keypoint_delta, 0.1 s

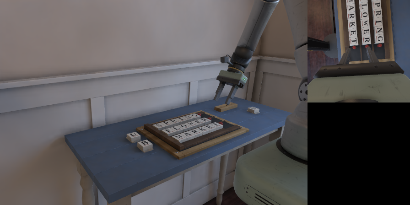R 291 285 915, -40 87 -28, -57 -1 82, 49. Base. Camera 1212, 0 31 95, 100 -1 0

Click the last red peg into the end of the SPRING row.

R526466449534516512524517524 B500500500
